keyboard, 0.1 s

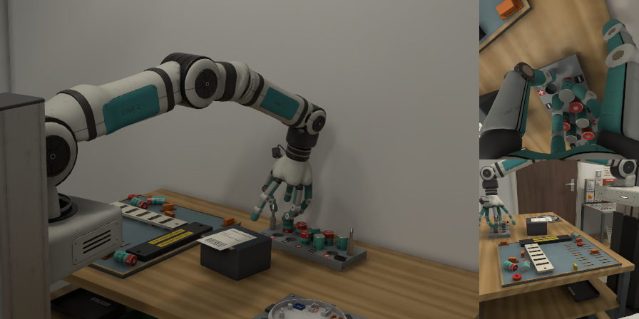R 129 571 1672, -18 98 11, 85 21 -48, 35, tips 0 -21 144, 89 -29 145, 19 21 146, -19 20 146, -89 -29 145. Base. Camera 644, 1 26 97, 100 -4 0

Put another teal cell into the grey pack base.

> f4 x15
